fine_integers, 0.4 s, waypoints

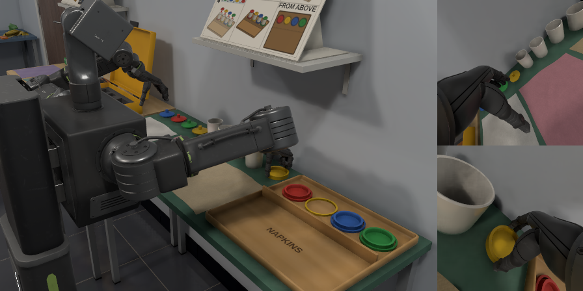R 627 -19 17, 0 0 -100, 100 1 0, 69, tips 12 -1 105, 20 80 106, 5 80 105, -8 34 49, -18 34 44. L 415 405 182, 0 0 -100, -100 0 0, 81, tips 13 10 103, 18 -89 104, 3 -90 105, -11 -90 102, -24 -88 86. Base. Camera -224 -891 645, 53 74 -41, 81 -58 0
62654,-1916,1729,22082,22286,31,6894,1192,-147,10465,2004,8012,10592,519,8002,10521,-827,3379,4950,-1813,3407,4443,41534,40471,18188,22201,-22201,-15,8060,1264,1036,10330,1773,-8905,10425,338,-8955,10524,-1054,-9010,10210,-2366,-8788,8574,0,0,0

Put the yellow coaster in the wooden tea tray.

62729,-1921,3436,22082,22287,30,5416,1278,1049,10564,1972,7495,10669,519,7260,10518,-828,3476,4836,-1820,3539,4265,41533,40470,18187,22208,-22207,-25,8060,1264,1036,10330,1773,-8905,10425,338,-8955,10524,-1054,-9010,10210,-2366,-8788,8574,0,0,1
